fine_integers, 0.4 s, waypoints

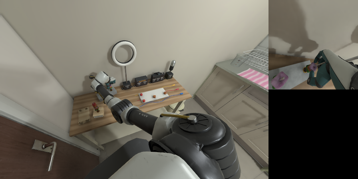R 669 -213 96, 1 1 -100, 72 -70 0, 18, tips 17 24 106, 17 69 107, 6 45 63, -10 43 56, -22 42 51. Base. Head -36 47. Camera 58 -49 697, 55 -40 -74, -59 -81 0
66862,-21263,9622,-28867,-12216,-165,1803,1693,2364,10615,1705,6862,10747,633,4472,6282,-986,4300,5613,-2193,4171,5076,0,0,0,-6258,8278

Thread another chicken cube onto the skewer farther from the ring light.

62819,-25993,11731,-29048,-11295,-831,2968,1580,1632,10652,1589,7787,10757,633,4380,7416,-978,4041,6433,-2163,3983,5790,1,4,-4,-6252,8280
